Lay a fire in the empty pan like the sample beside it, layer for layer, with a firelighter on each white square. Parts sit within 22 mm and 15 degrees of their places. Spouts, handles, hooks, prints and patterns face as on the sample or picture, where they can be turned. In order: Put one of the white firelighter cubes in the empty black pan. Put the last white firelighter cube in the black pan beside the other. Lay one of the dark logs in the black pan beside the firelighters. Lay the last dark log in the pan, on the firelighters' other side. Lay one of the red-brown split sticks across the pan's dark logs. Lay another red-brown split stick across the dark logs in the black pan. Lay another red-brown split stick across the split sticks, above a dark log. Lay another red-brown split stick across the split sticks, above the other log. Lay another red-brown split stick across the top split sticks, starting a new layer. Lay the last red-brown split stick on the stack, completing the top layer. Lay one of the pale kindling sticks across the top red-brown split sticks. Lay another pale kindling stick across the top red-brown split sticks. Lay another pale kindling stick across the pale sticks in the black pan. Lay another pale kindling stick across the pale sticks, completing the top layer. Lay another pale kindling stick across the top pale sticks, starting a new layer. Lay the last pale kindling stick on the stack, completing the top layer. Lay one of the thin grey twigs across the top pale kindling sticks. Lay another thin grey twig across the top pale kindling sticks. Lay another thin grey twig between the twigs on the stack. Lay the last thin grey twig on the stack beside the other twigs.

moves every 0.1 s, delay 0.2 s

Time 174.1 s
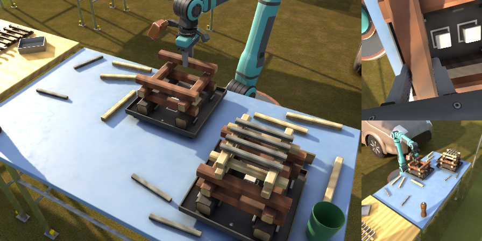C543 R508672518501600500452501412031

R500505501500500501515
hold
hold
R501499500
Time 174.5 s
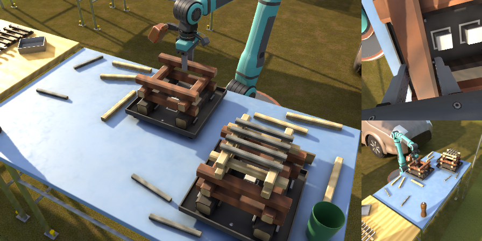C543 R508675518500600500452500412046

hold
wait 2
R500490501
R500479502
R497462504500499500500
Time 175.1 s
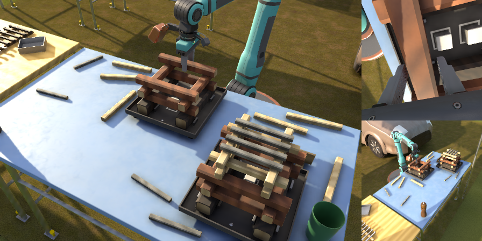C543 R508675518500600500452500412046

R493452508
R482454516500498500500
R472465525500498500500
R461482534500498500500
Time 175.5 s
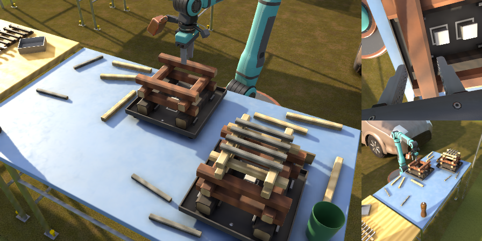C543 R507665519500600500453500412046

R455496539500498500495
R451509542500498500500
R451516542501498500500
R451521542501497500500
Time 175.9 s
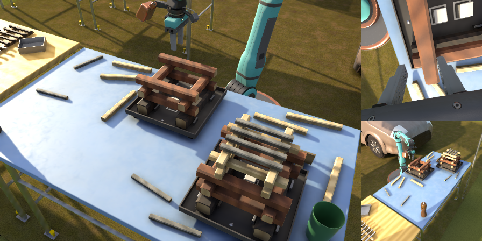C543 R495657529500600500455500411043

R452523542
R453526541500498501500
R454527541500498501500
R454529540500498501500
